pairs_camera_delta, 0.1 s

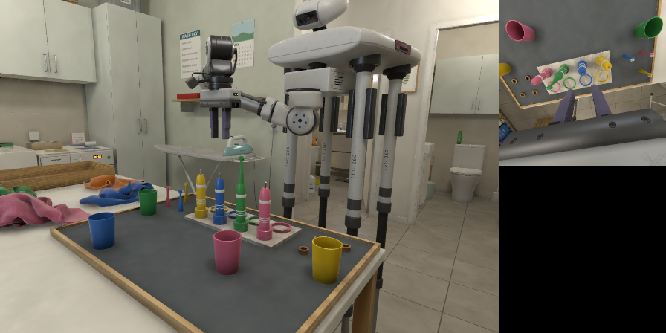R -82 -89 806, -1 98 18, -78 -12 61, 32. Base. Camera 333, 2 -98 -17

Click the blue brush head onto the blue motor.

position x=-34 y=+26 z=+32 rotation rx=+0.1 ry=+0.0 rz=+0.1 | base forward=+0 left=+0 turn_left=+0.0
